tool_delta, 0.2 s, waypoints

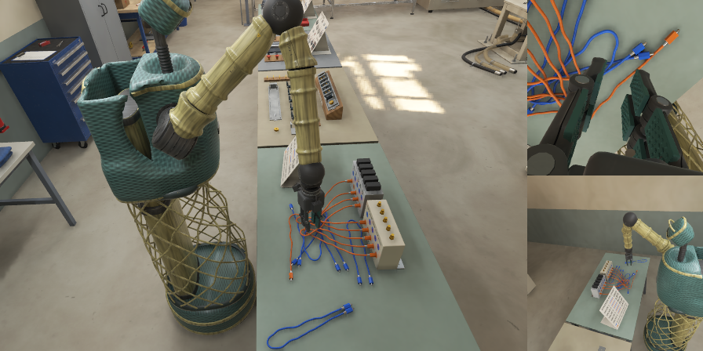R 129 926 814, 3 100 -6, -93 1 -38, 29. Base. Camera 1141, -3 65 76, 100 5 0

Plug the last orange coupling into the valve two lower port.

R506558489497500529500 B500500500
